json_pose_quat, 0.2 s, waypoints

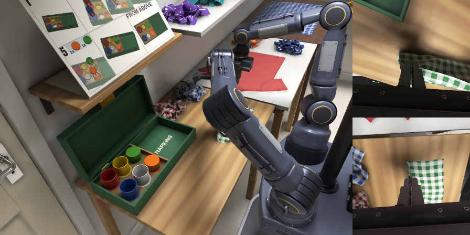R 411 -265 143, 7 1 -100, -100 -1 -7, 2. L 410 -36 143, 7 -1 -100, 26 -96 2, 3. Base. Camera 93 744 802, 42 -65 -64, -87 -49 -8
{"right": {"position": [0.411, -0.265, 0.143], "rotation": [0.026, -0.711, 0.702, -0.022], "gripper": 0.002}, "left": {"position": [0.410, -0.036, 0.143], "rotation": [0.008, 0.990, 0.134, 0.033], "gripper": 0.003}, "base": [0.000, 0.000, 0.000]}

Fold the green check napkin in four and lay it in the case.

{"right": {"position": [0.391, -0.265, 0.169], "rotation": [0.043, -0.710, 0.702, -0.041], "gripper": 0.005}, "left": {"position": [0.390, -0.036, 0.169], "rotation": [0.009, 0.989, 0.134, 0.057], "gripper": 0.006}}
